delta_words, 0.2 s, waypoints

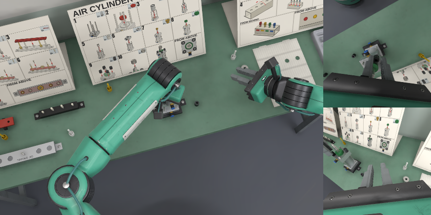R 230 1183 476, -65 57 51, 62 0 79, 19. L 3 1223 407, 0 100 0, -94 0 35, 19. Camera 1373, 0 95 30, 100 0 0

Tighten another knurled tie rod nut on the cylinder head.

R right 0 tipaway 0 L left 1 up 6 near 2 ccw 21 close 1
